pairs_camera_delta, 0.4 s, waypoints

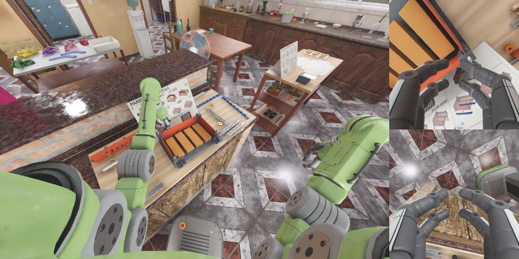R 522 156 587, 0 63 78, -49 68 -55, 16, tips 18 -16 147, 18 16 147, -18 16 147, -18 -16 147. L -182 -16 734, 0 62 79, -100 -7 6, 15, tips 18 16 146, 18 -16 147, -18 -16 146, -18 16 146. Base. Camera 1668, 0 -63 -78

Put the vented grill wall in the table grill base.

R: position x=+0 y=+0 z=+0 rotation rx=+0.0 ry=+0.0 rz=+0.0 grip=-1 index index_x=+0 index_y=+0 index_z=+0 middle middle_x=+0 middle_y=+0 middle_z=+0 ring ring_x=+0 ring_y=+0 ring_z=+0 | L: position x=-144 y=+34 z=-4 rotation rx=-0.3 ry=+13.1 rz=+17.0 thumb thumb_x=+0 thumb_y=+0 thumb_z=+0 index index_x=+0 index_y=+0 index_z=+0 middle middle_x=+0 middle_y=-1 middle_z=+0 ring ring_x=+0 ring_y=+0 ring_z=+0
